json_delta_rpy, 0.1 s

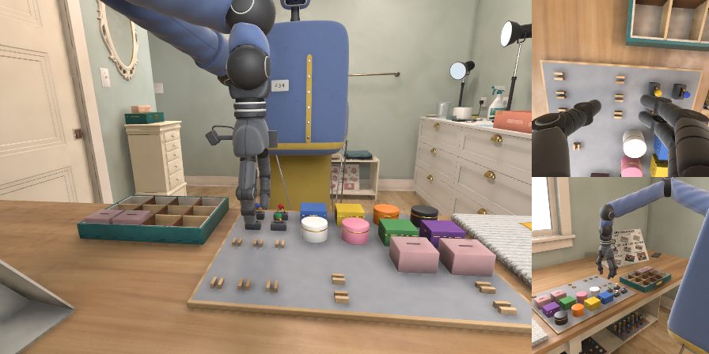R 712 -49 853, -1 0 -100, -100 -2 1, 62, tips 0 -43 176, 15 42 178, -15 42 178. Base. Camera 1246 64 1059, -95 -16 -26, -15 99 -2

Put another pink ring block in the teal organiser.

{"arm": {"position": {"x": 3.5, "y": 23.3, "z": 0.5}}}
